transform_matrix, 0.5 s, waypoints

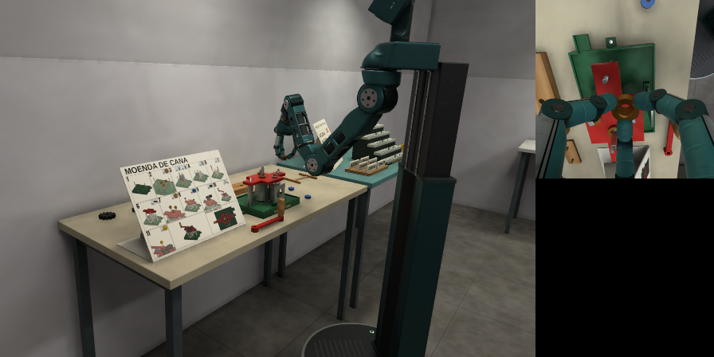R 347 -344 215, 0 -3 -100, -24 97 -3, 22, tips 0 -19 151, 17 10 151, -17 10 151. Base. Camera 508 1330 576, -5 -96 -27, -100 4 4
matrix: -0.970 -0.242 0.005 0.347 -0.242 0.970 -0.027 -0.344 0.002 -0.027 -1.000 0.215; gripper: 0.022; thumb: 0.000 -0.019 0.151; index: 0.017 0.010 0.151; middle: -0.017 0.010 0.151
base: 0.000 0.000 0.000

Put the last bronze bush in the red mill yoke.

matrix: -0.966 -0.259 -0.001 0.350 -0.259 0.966 -0.003 -0.334 0.002 -0.002 -1.000 0.204; gripper: 0.007; thumb: 0.000 0.007 0.135; index: -0.016 -0.010 0.125; middle: 0.015 -0.009 0.126
